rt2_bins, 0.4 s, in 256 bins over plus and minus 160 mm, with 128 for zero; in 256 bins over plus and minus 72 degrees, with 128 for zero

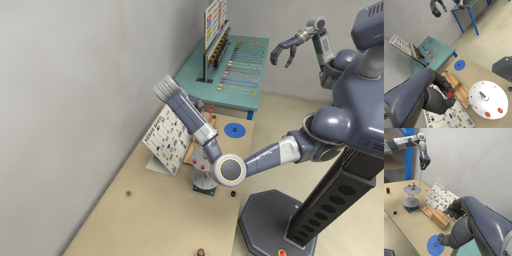R 332 -291 1233, 0 42 -91, 79 55 26, 50, tips 15 14 124, 21 80 125, 4 79 126, -12 80 122, -28 82 109. L 514 253 1190, 0 0 -100, 0 100 0, 7, tips 15 -34 124, 23 -55 125, 6 -56 126, -10 -43 56, -22 -42 51. Base. Camera 165 760 1753, 41 -58 -71, -84 -55 -4

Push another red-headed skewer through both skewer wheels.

0 128 128 128 128 128 128 123 128 128 128 128 128 128 128 128 128 128 128 128 128 128 128 128 133 121 126 128 128 255 128 128 128 128 128 128 128 128 128 128 128 128 128 128 128 128 128 128
